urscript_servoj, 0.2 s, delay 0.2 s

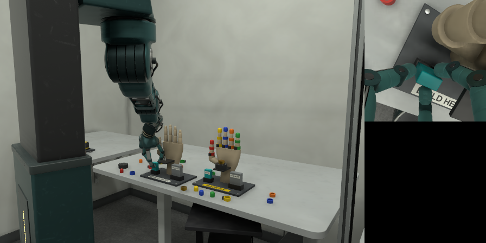R joints -53 63 13 31 -44 106, 464 532 65, 27 5 -96, 25 -97 2, 28, tips 0 -23 152, 19 11 153, -19 11 152. Torso joints 615. Base. Camera -257 -669 459, 59 79 -14, 80 -60 0
servoj([-0.9263, 1.1032, 0.2200, 0.5461, -0.7628, 1.8553])
rq_move(206)
set_thumb([0.000, -0.023, 0.152])
set_index([0.019, 0.011, 0.153])
set_middle([-0.019, 0.011, 0.152])
set_torso([0.615])
set_base([0.000, 0.000, 0.0000])

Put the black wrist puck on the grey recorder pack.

servoj([-0.9252, 1.1101, 0.2007, 0.5543, -0.7515, 1.8432])
rq_move(207)
set_middle([-0.020, 0.011, 0.152])
set_torso([0.663])
